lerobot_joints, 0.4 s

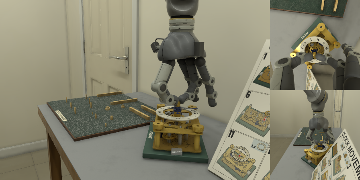R joints -22 45 -29 100 17 49 -41, 621 1 107, 1 -1 -100, 99 11 1, 6, tips 0 -17 157, 30 95 176, 0 12 159, -30 95 176. Torso joints 875. Base. Camera 267 -438 267, 45 86 -22, 89 -46 1
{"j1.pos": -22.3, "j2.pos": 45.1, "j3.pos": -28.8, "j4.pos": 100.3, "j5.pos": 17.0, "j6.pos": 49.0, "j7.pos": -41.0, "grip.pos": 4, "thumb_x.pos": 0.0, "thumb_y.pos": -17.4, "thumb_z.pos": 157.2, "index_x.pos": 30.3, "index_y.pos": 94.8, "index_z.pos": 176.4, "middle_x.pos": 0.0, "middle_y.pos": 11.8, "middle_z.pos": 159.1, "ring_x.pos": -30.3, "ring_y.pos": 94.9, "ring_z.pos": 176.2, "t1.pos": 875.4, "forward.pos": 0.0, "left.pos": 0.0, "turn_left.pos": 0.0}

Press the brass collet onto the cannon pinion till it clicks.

{"j1.pos": -22.5, "j2.pos": 44.5, "j3.pos": -29.0, "j4.pos": 100.5, "j5.pos": 16.3, "j6.pos": 49.5, "j7.pos": -40.7, "grip.pos": 0, "thumb_x.pos": 0.0, "thumb_y.pos": -8.8, "thumb_z.pos": 154.0, "index_x.pos": 30.3, "index_y.pos": 94.5, "index_z.pos": 176.6, "middle_x.pos": 0.0, "middle_y.pos": 1.2, "middle_z.pos": 154.9, "ring_x.pos": -30.3, "ring_y.pos": 93.6, "ring_z.pos": 176.9, "t1.pos": 875.1, "forward.pos": 0.2, "left.pos": 0.0, "turn_left.pos": 0.0}
